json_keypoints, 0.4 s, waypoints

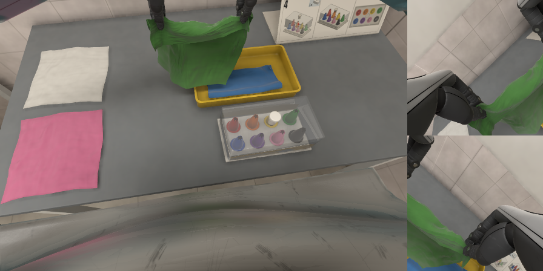R 515 -155 271, 5 0 -100, 100 -1 5, 0, tips 16 34 124, 22 46 124, 5 44 124. L 518 24 271, 5 0 -100, -100 1 -5, 0, tips 16 -38 125, 21 -50 126, 5 -48 125. Base. Head -9 66. Camera 118 -9 546, 40 -6 -91, -15 -99 0
{"right": {"points": [509.2, -154.9, 390.4, 505.2, -154.5, 270.0, 525.2, -154.6, 271.0], "thumb": [16.4, 34.0, 123.9], "index": [21.5, 46.0, 124.2], "middle": [4.6, 44.3, 124.3]}, "left": {"points": [512.2, 24.4, 391.1, 507.9, 24.6, 270.7, 527.8, 24.4, 271.7], "thumb": [15.7, -37.9, 125.3], "index": [21.3, -50.1, 125.6], "middle": [5.2, -47.9, 125.4]}, "base": [0.0, 0.0, 0.000], "head": [-0.150, 1.149]}

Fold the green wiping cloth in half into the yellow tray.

{"right": {"points": [499.9, -201.3, 389.1, 495.8, -200.9, 268.7, 515.8, -201.1, 269.7], "thumb": [18.6, 64.4, 110.0], "index": [17.6, 26.4, 113.8], "middle": [5.1, 36.9, 119.3]}, "left": {"points": [502.9, -21.9, 390.0, 498.4, -21.7, 269.6, 518.4, -22.0, 270.5], "thumb": [19.4, -73.2, 107.7], "index": [18.4, -27.0, 113.9], "middle": [4.9, -37.0, 118.9]}, "base": [0.0, -0.1, 0.000], "head": [-0.151, 1.149]}
